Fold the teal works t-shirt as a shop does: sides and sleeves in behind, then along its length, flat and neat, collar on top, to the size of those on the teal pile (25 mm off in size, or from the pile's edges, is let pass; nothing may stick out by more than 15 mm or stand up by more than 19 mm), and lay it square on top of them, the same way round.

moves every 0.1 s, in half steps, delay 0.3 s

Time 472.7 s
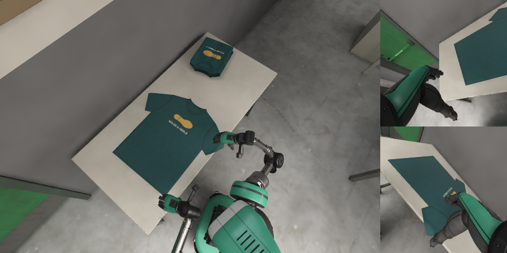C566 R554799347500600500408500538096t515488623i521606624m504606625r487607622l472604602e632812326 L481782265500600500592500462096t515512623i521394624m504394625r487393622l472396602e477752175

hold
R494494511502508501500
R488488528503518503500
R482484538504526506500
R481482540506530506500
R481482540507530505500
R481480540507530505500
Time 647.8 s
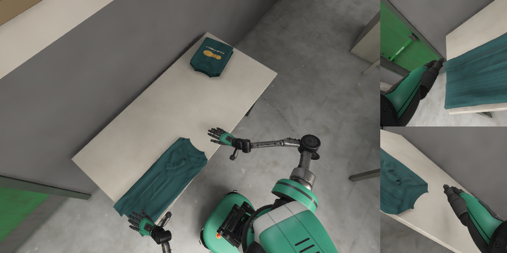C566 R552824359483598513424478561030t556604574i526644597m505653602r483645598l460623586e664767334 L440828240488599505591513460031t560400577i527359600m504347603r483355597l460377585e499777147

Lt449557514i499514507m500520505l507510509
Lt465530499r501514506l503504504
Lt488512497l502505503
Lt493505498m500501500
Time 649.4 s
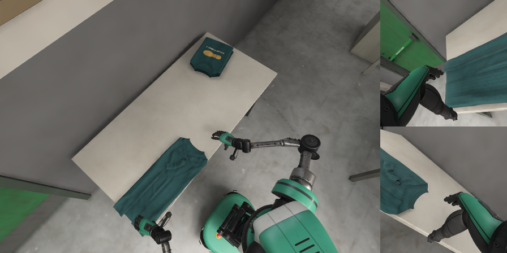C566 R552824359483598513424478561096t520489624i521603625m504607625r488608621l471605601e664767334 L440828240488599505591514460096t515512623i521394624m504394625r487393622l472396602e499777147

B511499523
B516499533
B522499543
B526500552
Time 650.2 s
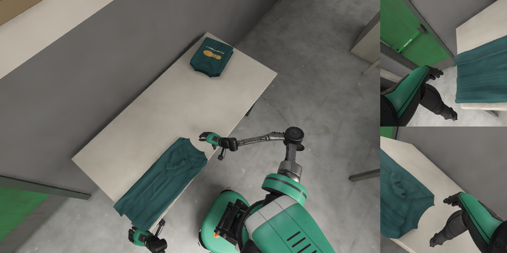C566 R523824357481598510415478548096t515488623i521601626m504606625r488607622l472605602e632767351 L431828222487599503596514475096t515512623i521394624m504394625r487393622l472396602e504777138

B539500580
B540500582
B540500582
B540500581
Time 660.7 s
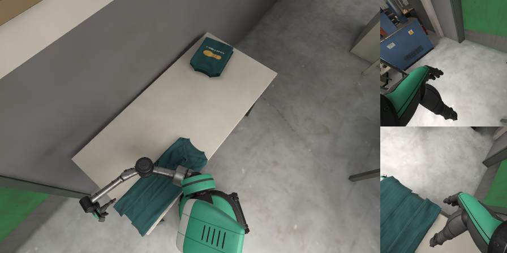C566 R382828260541583537448555435096t515488623i521601626m504607625r488607622l472605602e439785309 L420833154494595531582487555096t515512623i521394624m504393625r487393622l472396602e518802113

L503488673524492468500e394466559
L517488659513492469500e402454565
L525490637503490469500e414446569
L530494611495490473500e429446568
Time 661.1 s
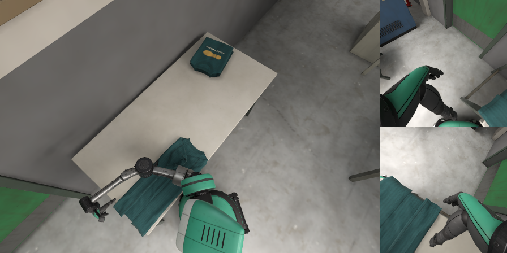C566 R382828260541583537448555435096t515488623i521601626m504607625r488607622l472605602e439785309 L417831192510583555573457553096t515512623i521394624m504393625r487393622l472396602e494799123

L530496587488490479500e443446564
L528498565486490484500e460452553
L520500544489490490500e472464543
L512498526492492493500e484476528
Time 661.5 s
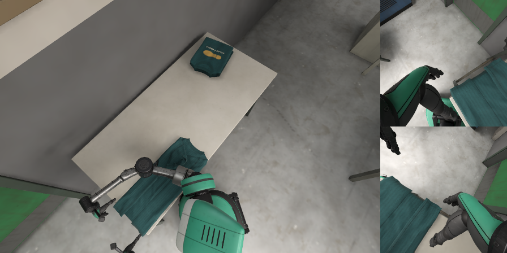C566 R382828260541583537448555435096t515488623i521601626m504607625r488607622l472605602e439785309 L424830217522581554559445559096t515512623i521394624m504393625r487393622l472396602e478787137

L509500512e493486512
L503500503e499494502
hold
hold
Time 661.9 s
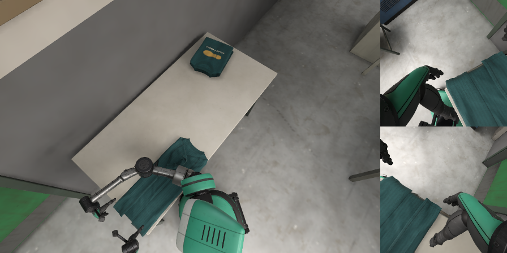C566 R382828260541583537448555435096t515488623i521601626m504607625r488607622l472605602e439785309 L427830224524583550552445566096t515512623i521394624m504393625r487393622l472396602e474781144

hold
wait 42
R500506500 L500506500
R500516500 L499516497
R500522500 L499520496501500498500
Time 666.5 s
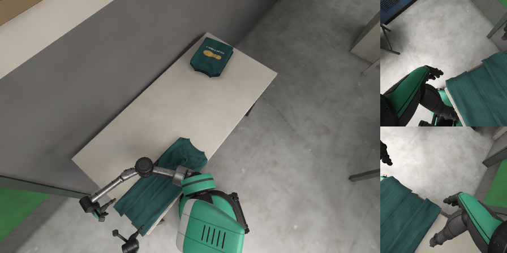C566 R382828260541583537448555435096t515488623i521601626m504607625r488607622l472605602e439785309 L427830224524583550552445565096t515512623i521394624m504393625r487393622l472396602e474781144

R500522500 L499520496503500499500
R502520501503500499500 L499520497503500499500
R502520501 L501522498
R501522498 L501520498503500499500
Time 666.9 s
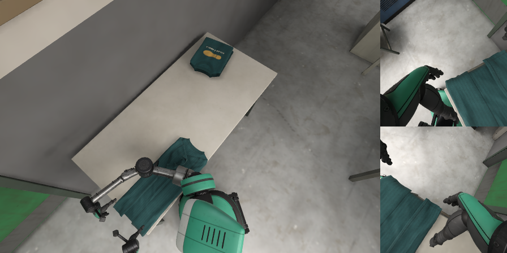C566 R382832260541583537448555435096t515488623i521601626m504607625r488607622l472605602e439787309 L427834223525583551552444565096t515512623i521394624m504393625r487393622l472396602e475783143

R500524500 L501522498
R500522500501498498500 L499522497501500498500
R500522500 L499522497501500498500
R500522500503500499500 L501522498503500499500
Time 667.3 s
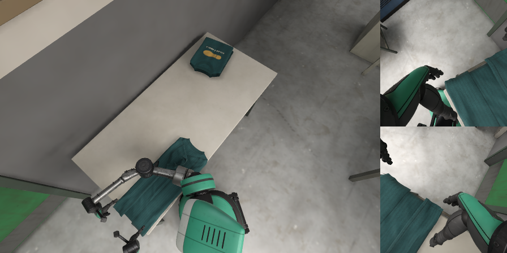C566 R382837260542583538448556435096t515488623i521601626m504607625r488607622l472605602e439789309 L427839223526581552552443564096t515512623i521394624m504393625r487393622l472396602e475786143

R500524500 L501524498503500499500
R500522500 L501524498
R500522500501500498500 L501524498503500499500
R502522501 L501524498
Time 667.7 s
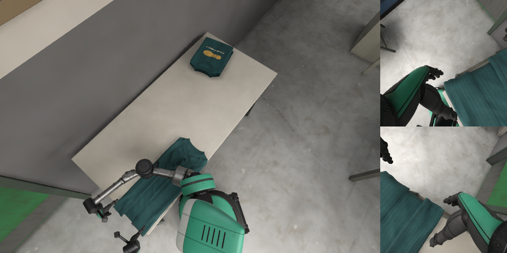C566 R382842260542582539449557436096t515488623i521601626m504607625r488607622l472605602e439791308 L426844222527580553551441563096t515512623i521394624m504393625r487393622l472396602e475789142

R503524499503500499500 L501524498501500498500
R502524501 L502524501503500499500
R500524500503500499500 L501528503503500499500
R501526503 L503530503503500499500
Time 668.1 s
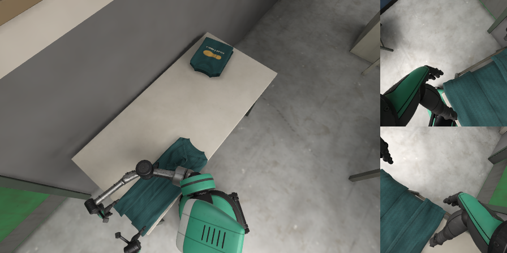C566 R382847260543581540449559437096t515488623i521601626m504607625r488607622l472605602e439793307 L426850222528579554550440562096t515512623i521394624m504393625r487393622l472396602e475792142

R501526503503500499500 L503530503503500499500
R503526503503500499500 L503530503
R505522504 L503526503501500498500e499506504
R504516506501500498500 L504520506
